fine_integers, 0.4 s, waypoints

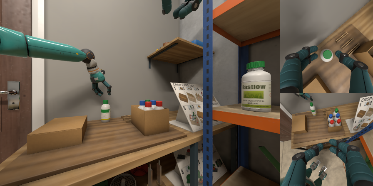R 384 42 373, 47 42 -78, 66 -75 0, 15, tips 0 -16 145, 12 16 147, -12 16 147. L 657 483 197, 57 4 -82, 9 -100 2, 46, tips 0 32 146, 12 -31 147, -12 -31 146. Base. Head 23 0. Camera 183 35 199, 92 39 0, 39 -92 0
38376,4198,37298,-25812,-9666,-9157,1471,0,-1630,14541,1152,1551,14690,-1152,1551,14690,65684,48251,19665,-29816,-1394,-9429,4612,0,3248,14564,1152,-3079,14679,-1151,-3069,14617,0,0,0,3968,8

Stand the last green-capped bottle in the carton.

38393,4185,37291,-25817,-9666,-9157,1492,0,-1641,14539,1152,1511,14683,-1151,1510,14682,65623,47809,14625,-29808,-1408,-9412,4637,0,3234,14559,1152,-3088,14673,-1151,-3078,14611,27,1,0,3968,4
